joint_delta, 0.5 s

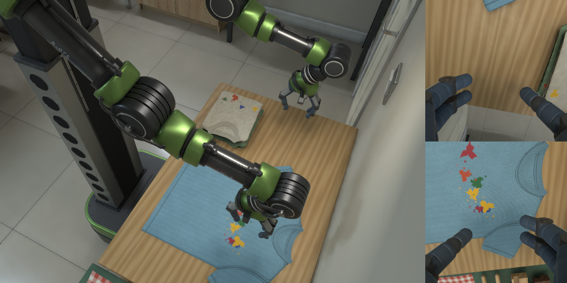R joints 1 37 40 3 -116 4, 600 -221 942, 2 0 -100, 100 -7 2, 59, tips 0 -39 145, 12 38 147, -12 38 147. L joints 0 37 41 2 -116 4, 601 221 942, 3 0 -100, -100 -6 -3, 59, tips 0 39 145, 12 -38 147, -12 -38 147. Torso joints 816. Base. Camera 664 -590 1805, -25 54 -81, 91 41 -1

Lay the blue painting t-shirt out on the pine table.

R498488525501489502501t500500500i500500500m500500500 L501489522500490499501t500500500i500500500m500500500 B566454474
